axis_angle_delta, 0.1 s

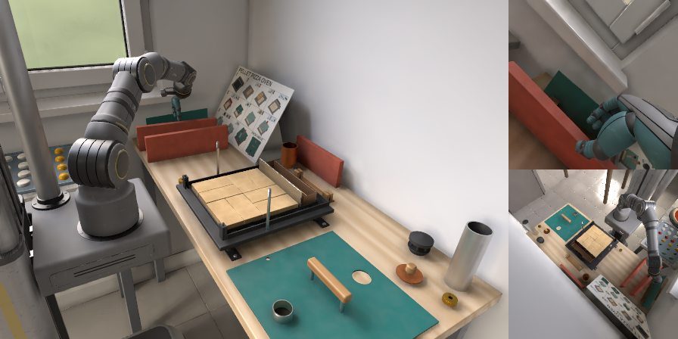R 403 509 124, 0 0 -100, 11 99 0, 30, tips 13 18 104, 17 61 106, 4 61 105. Base. Camera 7 -748 601, 45 75 -48, 87 -50 4

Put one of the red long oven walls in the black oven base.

position: 0.0 0.0 -2.1; rotation: 0.02 1.00 -0.02 0.2; gripper: 3.0; thumb: 0.0 0.0 0.0; index: 0.0 0.0 0.0; middle: 0.0 0.0 0.0
base: 0.0 0.0 0.0
